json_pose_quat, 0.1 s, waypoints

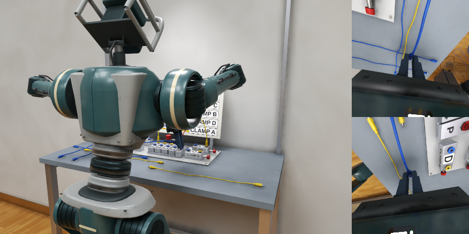R 389 -46 109, 1 -20 -98, 100 -3 1, 10. L 388 409 109, 0 22 -98, -100 -3 0, 10. Base. Camera -675 -526 462, 89 42 -19, 42 -91 -1
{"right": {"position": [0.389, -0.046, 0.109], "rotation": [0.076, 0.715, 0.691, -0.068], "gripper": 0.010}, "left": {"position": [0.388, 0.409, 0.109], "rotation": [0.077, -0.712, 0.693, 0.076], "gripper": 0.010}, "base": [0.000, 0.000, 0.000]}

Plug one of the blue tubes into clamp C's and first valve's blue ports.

{"right": {"position": [0.423, -0.058, 0.126], "rotation": [-0.060, 0.774, 0.625, 0.086], "gripper": 0.000}, "left": {"position": [0.419, 0.368, 0.126], "rotation": [-0.059, -0.759, 0.644, -0.078], "gripper": 0.000}}
